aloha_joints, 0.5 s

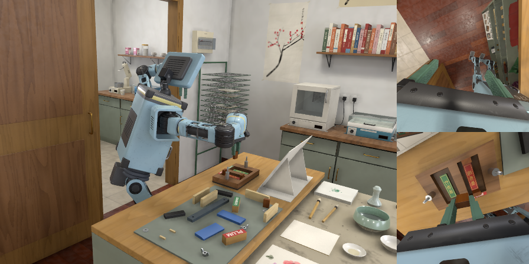R joints 106 57 -82 115 90 -96 120, 439 -277 165, 0 0 -100, -89 -45 0, 29. L joints 29 124 20 117 134 -98 33, 305 373 402, 0 0 -100, 0 -100 0, 110. Torso joints 462. Base. Camera -364 -1817 742, 33 91 -26, 94 -33 4
[0.499, 2.171, 0.351, 2.039, 2.341, -1.702, 0.582, 1.00, 1.851, 1.003, -1.426, 2.000, 1.579, -1.673, 2.099, 0.26, 0.462, 0.000, 0.000, 0.000]

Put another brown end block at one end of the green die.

[0.499, 2.170, 0.350, 2.039, 2.341, -1.701, 0.583, 1.00, 1.812, 0.809, -1.481, 1.908, 1.511, -1.608, 2.060, 0.21, 0.462, 0.000, 0.000, 0.000]
